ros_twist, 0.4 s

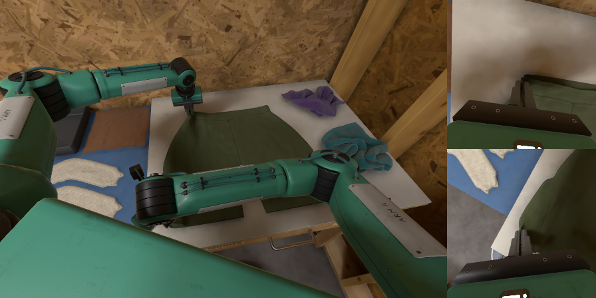R 266 250 197, 13 31 -94, 92 -40 0, 2. L 695 346 177, 18 9 -98, 46 -89 1, 6. Base. Head 17 52. Camera 128 25 736, 59 18 -79, 29 -96 0

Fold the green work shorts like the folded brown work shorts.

right_twist: {linear: {x: 0.034, y: -0.061, z: 0.132}, angular: {x: -0.01, y: 0.07, z: -0.18}}
right_gripper: {position: 0.000}
left_twist: {linear: {x: 0.019, y: -0.037, z: 0.078}, angular: {x: 0.04, y: -0.02, z: -0.02}}
left_gripper: {position: 0.007}
cmd_vel: {linear: {x: 0.000, y: 0.000}, angular: {z: 0.000}}
head: {pan: 0.00, tilt: 0.00}
